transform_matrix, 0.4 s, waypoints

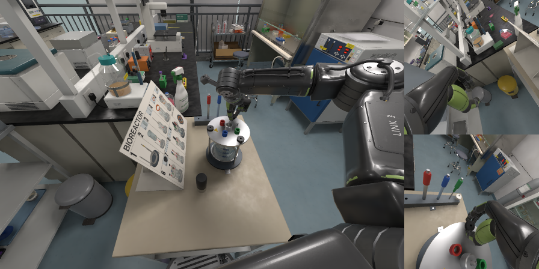R 544 -272 188, 1 -1 -100, 60 -80 1, 18, tips 12 31 123, 26 62 125, 7 66 126, -10 43 56, -22 42 51. L 425 387 425, 0 1 -100, -100 0 0, 32, tips 15 -23 124, 21 -71 125, 4 -70 125, -12 -71 121, -27 -72 109. Base. Head -15 46. Camera 103 -19 581, 67 -18 -72, -26 -97 0
right matrix: 0.804 0.595 0.006 0.544 0.595 -0.803 -0.009 -0.272 -0.001 0.011 -1.000 0.188; gripper: 0.018; thumb: 0.012 0.031 0.123; index: 0.026 0.062 0.125; middle: 0.007 0.066 0.126; ring: -0.010 0.043 0.056; little: -0.022 0.042 0.051
left matrix: -0.003 -1.000 0.000 0.425 -1.000 0.003 0.011 0.387 -0.011 0.000 -1.000 0.425; gripper: 0.032; thumb: 0.015 -0.023 0.124; index: 0.021 -0.071 0.125; middle: 0.004 -0.070 0.125; ring: -0.012 -0.071 0.121; little: -0.027 -0.072 0.109
base: 0.000 0.000 0.000
head: -0.260 0.803

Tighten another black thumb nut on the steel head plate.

right matrix: 0.807 0.591 0.000 0.542 0.591 -0.807 -0.009 -0.274 -0.005 0.007 -1.000 0.188; gripper: 0.038; thumb: 0.014 0.020 0.124; index: 0.025 0.074 0.125; middle: 0.007 0.073 0.125; ring: -0.010 0.041 0.060; little: -0.022 0.040 0.054
left matrix: -0.002 -1.000 0.001 0.424 -1.000 0.002 0.011 0.386 -0.011 0.000 -1.000 0.425; thumb: 0.016 -0.024 0.124; little: -0.027 -0.073 0.109
head: -0.257 0.803
